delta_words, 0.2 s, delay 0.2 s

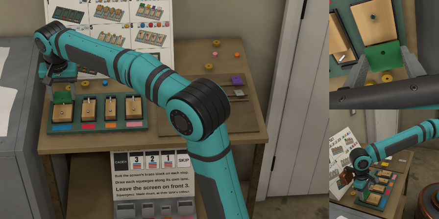R -329 1158 1286, 0 100 0, -100 0 -6, 57. Camera 1211, 0 69 73, 100 1 0

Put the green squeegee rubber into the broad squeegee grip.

R down 18 tipaway 0 close 10
